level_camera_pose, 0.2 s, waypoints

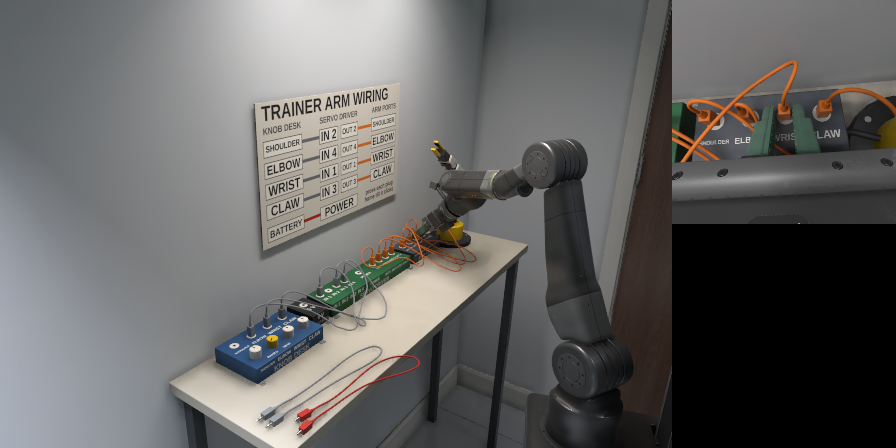R 253 586 1534, -56 71 43, 61 0 79, 17. Base. Camera 1463, 0 34 94, 100 1 0
R563646634444571543561500579017 B500500500

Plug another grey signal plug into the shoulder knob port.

R565644632444571543561501579017
